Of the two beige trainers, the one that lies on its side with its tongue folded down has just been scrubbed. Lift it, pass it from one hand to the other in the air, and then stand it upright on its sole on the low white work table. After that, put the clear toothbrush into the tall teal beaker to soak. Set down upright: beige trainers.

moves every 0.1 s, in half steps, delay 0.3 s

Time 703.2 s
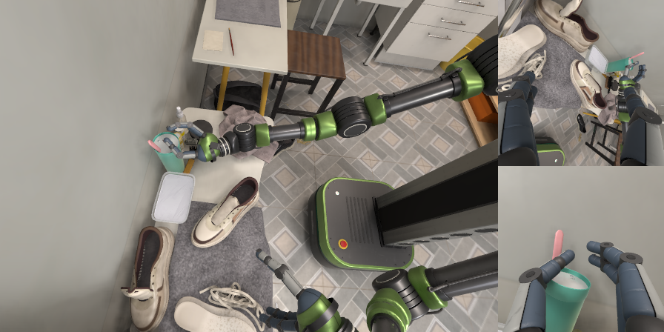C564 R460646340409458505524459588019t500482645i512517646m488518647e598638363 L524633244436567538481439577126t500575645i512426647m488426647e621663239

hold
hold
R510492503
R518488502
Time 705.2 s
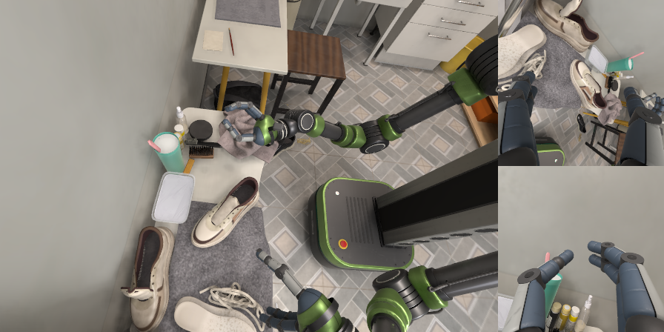C564 R502627347409458505524459588021t500480645i512518646m488519647e638672369 L524633244436567538481439577126t500575645i512426647m488426647e621663239

hold
hold
hold
R500500500
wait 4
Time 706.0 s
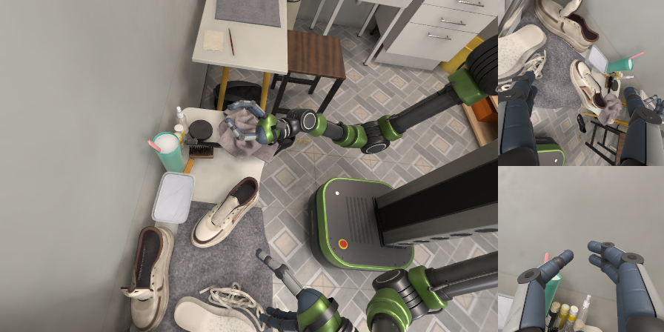C564 R503627348410458505524459588021t500480645i512518646m488519647e639672369 L524633244436567538481439577126t500575645i512426647m488426647e621663239

hold
hold
hold
hold
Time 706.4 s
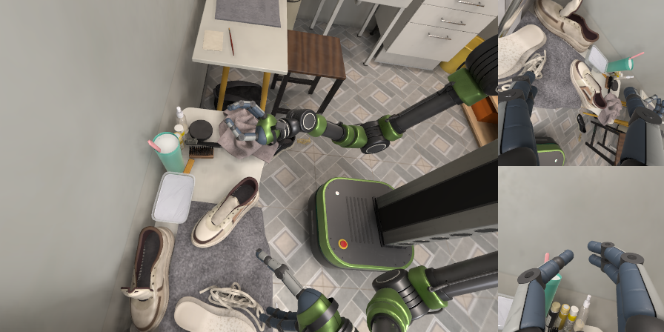C564 R503627348410458505524459588021t500480645i512518646m488519647e639672369 L524633244436567538481439577126t500575645i512426647m488426647e621663239

hold
hold
hold
hold
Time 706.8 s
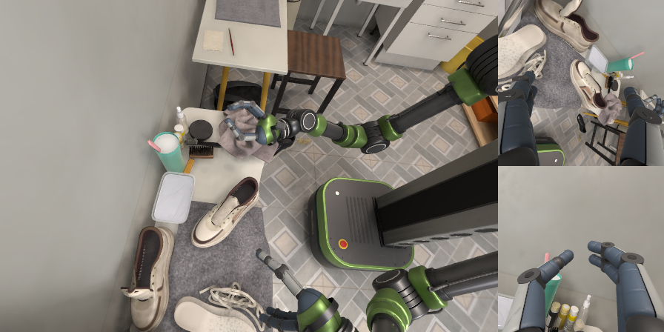C564 R503627348410458505524459588021t500480645i512518646m488519647e639672369 L524633244436567538481439577126t500575645i512426647m488426647e621663239

done
